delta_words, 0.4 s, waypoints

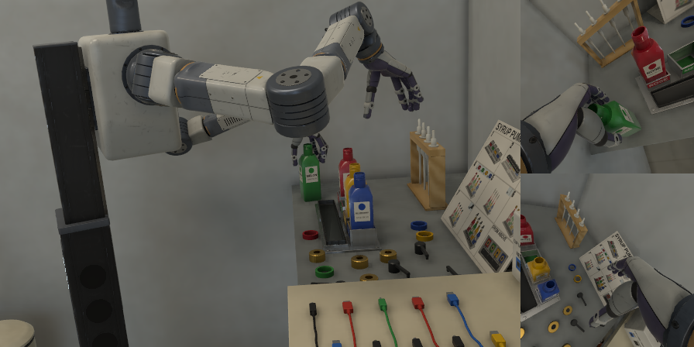R 266 235 1339, 0 100 0, 86 0 51, 96, tips 15 -12 123, 21 106 124, 4 106 125, -13 107 122, -28 104 102. L 113 459 1825, -1 100 -1, -99 -1 -17, 70, tips 15 -4 125, 21 -89 126, 4 -88 126, -12 -90 122, -27 -83 111. Base. Camera 587, -2 26 97, 100 9 0

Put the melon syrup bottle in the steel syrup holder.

R right 0 tipright 1t500500500i500500500m500500500r500500500l500500500 L down 13 tipaway 0 close 11t500495500i500506500m500508500r500508500l499492498 B500500500
